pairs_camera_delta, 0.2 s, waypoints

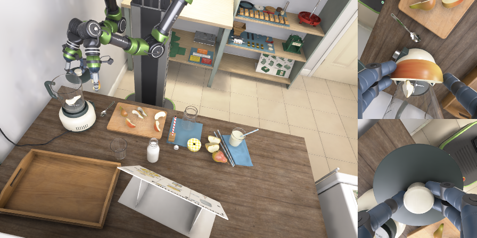R -545 -256 1181, -12 62 78, 63 -56 54, 23, tips 0 -21 144, 12 19 146, -12 20 146. L -398 -176 1044, -21 63 74, 32 76 -56, 64, tips 0 42 145, 12 -36 146, -12 -42 146. Base. Camera 1010, 12 -62 -78

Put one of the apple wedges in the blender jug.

R: position x=+1 y=+0 z=+0 rotation rx=+0.0 ry=-0.2 rz=-0.1 grip=-15 thumb thumb_x=+0 thumb_y=+30 thumb_z=-13 index index_x=+0 index_y=-25 index_z=-12 middle middle_x=+0 middle_y=-29 middle_z=-15 | L: position x=-58 y=-20 z=-65 rotation rx=-4.5 ry=+2.2 rz=+6.3 grip=-15 thumb thumb_x=+0 thumb_y=-14 thumb_z=-2 index index_x=+0 index_y=+12 index_z=-2 middle middle_x=+0 middle_y=+13 middle_z=-1 | base forward=+0 left=-1 turn_left=+0.0
